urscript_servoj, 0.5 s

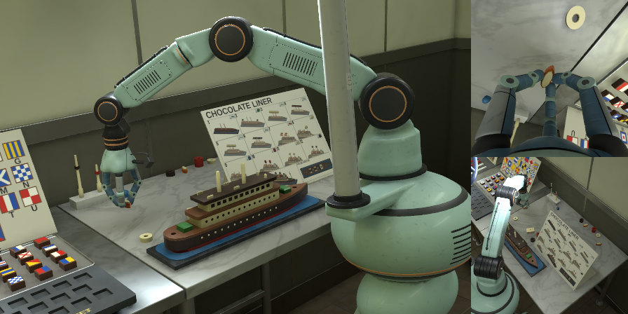R joints -42 56 62 -5 57 -45, 479 439 900, 2 0 -100, 0 100 0, 13, tips 0 -18 147, 9 8 144, -10 8 145. Torso joints 304. Base. Camera -776 1048 1430, 75 -59 -30, -63 -77 -6
servoj([-0.7334, 0.9757, 1.0848, -0.0939, 0.9888, -0.7854])
rq_move(232)
set_thumb([0.000, -0.018, 0.147])
set_index([0.009, 0.008, 0.144])
set_middle([-0.010, 0.008, 0.145])
set_torso([0.304])
set_base([0.000, 0.000, 0.0000])

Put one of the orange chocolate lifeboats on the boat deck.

servoj([-0.7967, 0.6699, 1.5008, -0.1373, 0.8710, -1.2784])
rq_move(255)
set_thumb([0.000, -0.005, 0.140])
set_index([0.010, 0.001, 0.143])
set_middle([-0.007, -0.003, 0.141])
